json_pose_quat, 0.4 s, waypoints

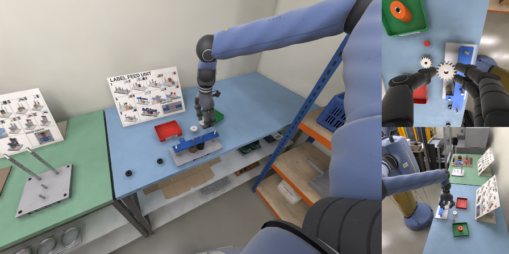R 679 -280 139, -1 1 -100, -99 -13 1, 40, tips 0 -31 176, 15 31 178, -15 31 178. Base. Camera 134 -33 673, 68 -22 -70, -32 -95 0
{"arm": {"position": [0.679, -0.280, 0.139], "rotation": [0.001, 0.753, -0.658, -0.006], "gripper": 0.040, "thumb": [0.000, -0.031, 0.176], "index": [0.015, 0.031, 0.178], "middle": [-0.015, 0.031, 0.178]}, "base": [0.000, 0.000, 0.000]}

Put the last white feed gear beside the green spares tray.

{"arm": {"position": [0.754, -0.322, 0.077], "rotation": [0.000, 0.753, -0.658, -0.002], "gripper": 0.025, "thumb": [0.000, -0.025, 0.175], "index": [0.015, 0.027, 0.177], "middle": [-0.015, 0.025, 0.177]}}
